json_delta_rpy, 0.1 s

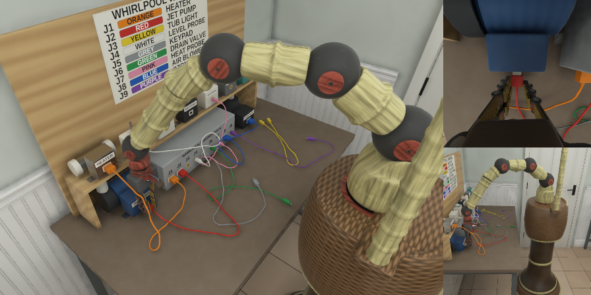R 666 277 890, 0 -1 -100, 6 -100 1, 27. Base. Camera 1 693 1777, 48 -60 -64, -78 -62 -1

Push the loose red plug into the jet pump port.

{"arm": {"position": {"x": 2.1, "y": 0.0, "z": 0.2}, "grip": 0.00}}
